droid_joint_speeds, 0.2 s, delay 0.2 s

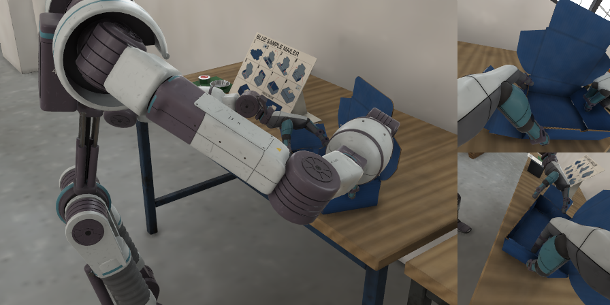R joints 63 40 -67 87 85 -67 -52, 657 -132 865, -1 -14 -99, 1 99 -14, 9, tips 22 37 153, 24 78 154, 9 55 81. L joints 17 34 -23 106 45 -38 49, 644 113 878, 14 -75 -65, -99 -15 -4, 119, tips 21 17 150, 33 -131 153, 4 -134 152. Torso joints 556. Base. Camera -107 -1374 1741, 27 84 -47, 95 -31 -2

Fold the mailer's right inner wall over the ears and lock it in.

[0.00, -0.01, 0.00, 0.00, 0.00, 0.00, 0.01, 0.92, 0.000, -0.007, 0.000, 0.000, 0.010, 0.001, 0.000, -0.003, 0.015, 0.00, 0.00, 0.00, 0.00, 0.00, 0.00, 0.00, 0.00, 0.000, 0.000, 0.000, -0.006, -0.003, -0.002, 0.005, 0.001, 0.003, 0.000, 0.000, 0.000, 0.00]
